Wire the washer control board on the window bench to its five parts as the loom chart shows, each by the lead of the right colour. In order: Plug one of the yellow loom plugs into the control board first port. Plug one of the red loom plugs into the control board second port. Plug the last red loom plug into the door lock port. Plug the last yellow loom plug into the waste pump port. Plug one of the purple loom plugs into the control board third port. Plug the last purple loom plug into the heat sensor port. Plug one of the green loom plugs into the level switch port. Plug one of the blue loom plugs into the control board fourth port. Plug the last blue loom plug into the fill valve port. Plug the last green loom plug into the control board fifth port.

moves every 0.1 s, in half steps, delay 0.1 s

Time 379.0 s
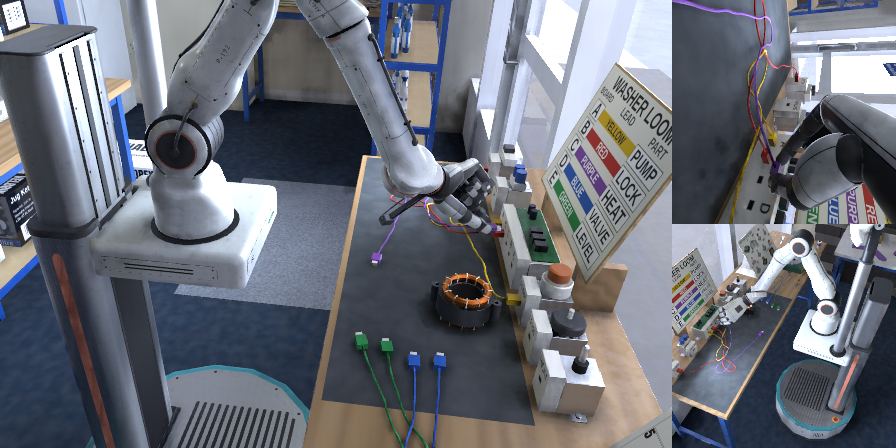C532 R586656507576565494513495599004t521549676i522583678m510564589r485561579l469560572e481524481

R500502498
hold
hold
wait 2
R500506500500502500500
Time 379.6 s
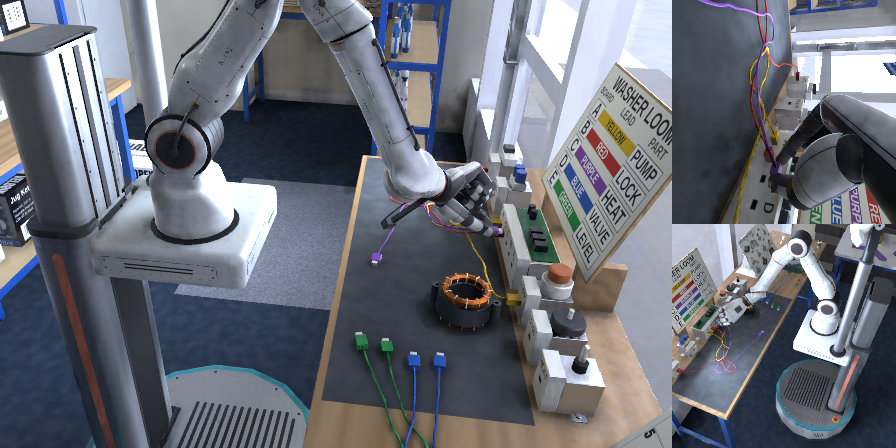C532 R586656507576565494513495599004t521549676i522583678m510564589r485561579l469560572e482525481

R500516500500504500500
R500522502500506498500
R502522500500506498500
R502522500500504498500
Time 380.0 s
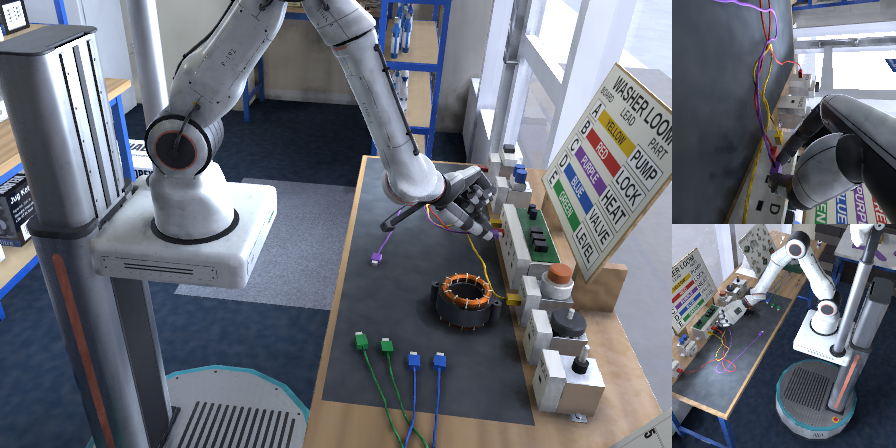C532 R587660507576564491516495599004t521549676i522583678m510564589r485561579l469560572e486527482

R504518500500504498500
R504510500
R508502498
R506498498
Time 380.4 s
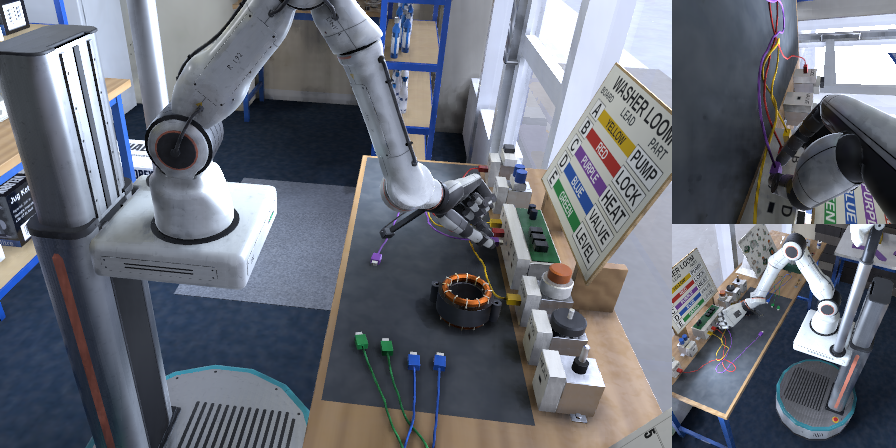C532 R589664507576564489518494598004t521549676i522583678m510564589r485561579l469560572e488529482

R504498498
R504498498
R506498498
R508498496
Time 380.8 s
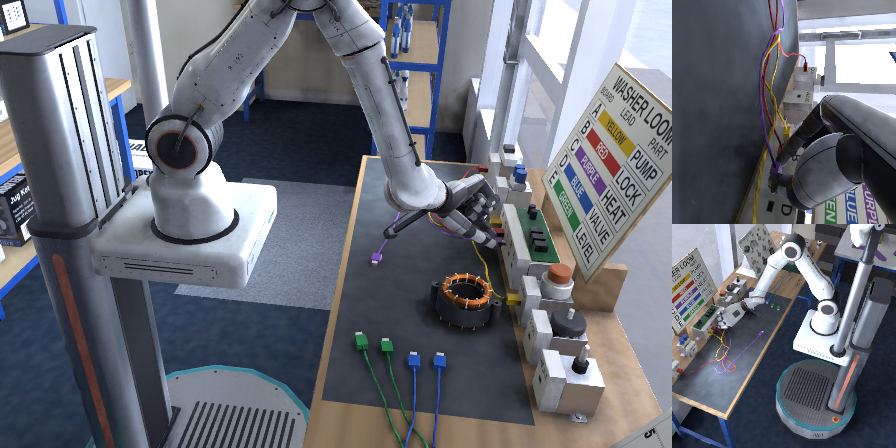C532 R590664507576564489518495598004t521549676i522583678m510564589r485561579l469560572e489530482

R510498497
hold
hold
hold
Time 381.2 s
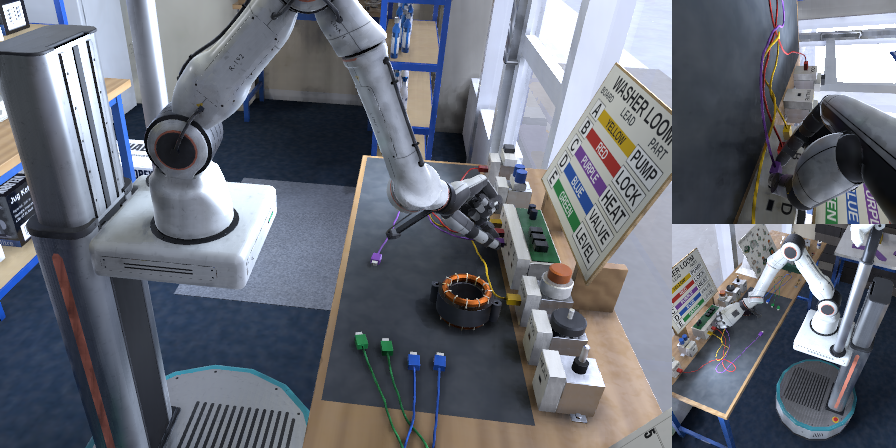C532 R591664507576564489518495598004t522549676i522583678m510564589r485561579l469560572e489530482

R506498498
R510498497
R514498497502500500500
R516498495
R518500495
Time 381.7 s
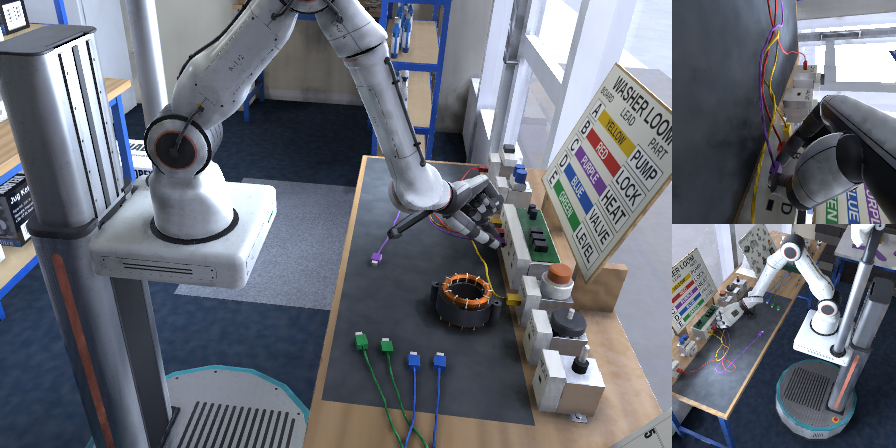C532 R592664507576564490518494598004t522549676i522583678m510564589r485561579l469560572e490531482

R516500497
R518500495
R522500495
R500500500
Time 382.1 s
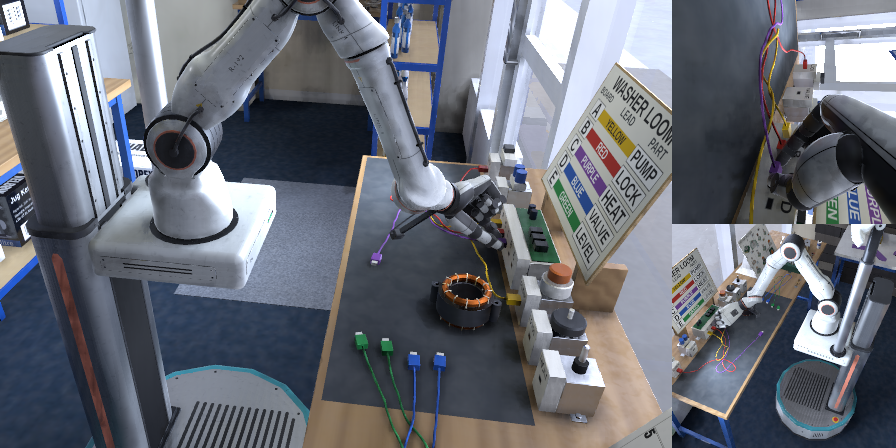C532 R593664506576565490518494598004t522548676i523582677m510564589r485561579l469560572e490531481

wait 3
R502500498
hold
hold
R498498498
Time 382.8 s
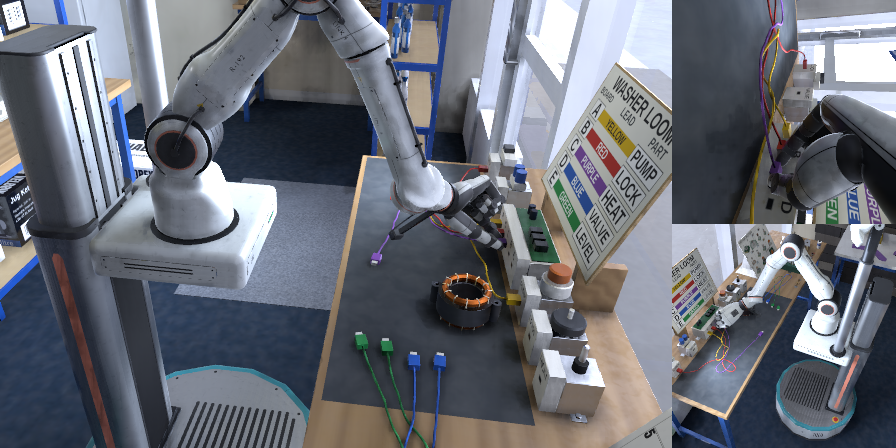C532 R592664506576564490518494598004t522548676i522583677m510564589r485561579l469560572e490531482

R494498500
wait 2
R494498498t502517494i503483494
R494496498t501504499i501496499
Rt500499500i500501500
